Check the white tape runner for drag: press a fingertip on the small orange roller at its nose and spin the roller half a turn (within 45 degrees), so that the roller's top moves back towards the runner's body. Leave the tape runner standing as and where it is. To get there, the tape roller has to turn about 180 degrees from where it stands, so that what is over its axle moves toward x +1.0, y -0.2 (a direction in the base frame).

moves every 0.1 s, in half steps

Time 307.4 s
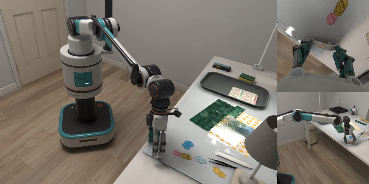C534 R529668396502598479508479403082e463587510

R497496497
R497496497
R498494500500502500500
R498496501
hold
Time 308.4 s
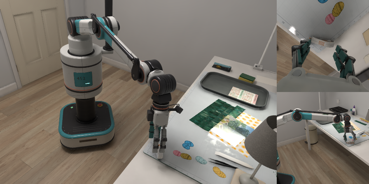C534 R529661397501598481508481402094e463583511

R496414518
R498416518
R498432516
R497452512
R497474505
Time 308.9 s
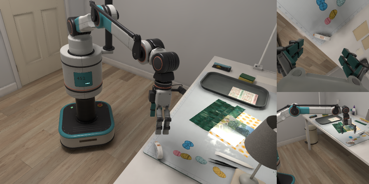C534 R529642401501598481508481402120e461571515

hold
hold
hold
hold
hold
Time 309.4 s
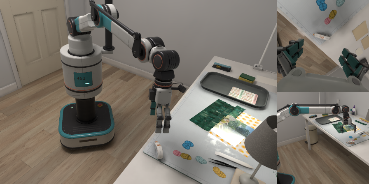C534 R529641401501598481508481402120e461571515

hold
hold
hold
hold
hold
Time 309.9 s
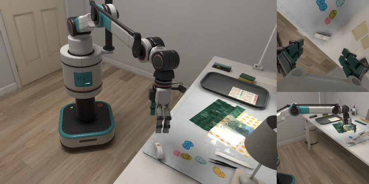C534 R529641401501598481508481402120e461571515

done
